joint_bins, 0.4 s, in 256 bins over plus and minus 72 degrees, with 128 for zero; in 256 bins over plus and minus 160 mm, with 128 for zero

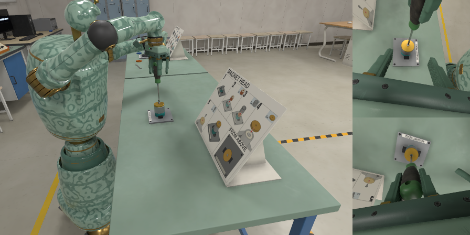R joints 137 6 -99 84 -92 108 -8, 473 24 235, 0 -1 -100, -74 67 -1, 32. L joints 104 62 -73 123 136 -70 -3, 455 121 208, 10 -73 -68, -99 -14 1, 72. Torso joints 210. Base. Camera 739 -954 540, -16 86 -48, 99 17 -2

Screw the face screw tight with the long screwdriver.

128 130 129 130 128 127 134 0 128 128 128 128 128 128 128 166 128 128 128 128
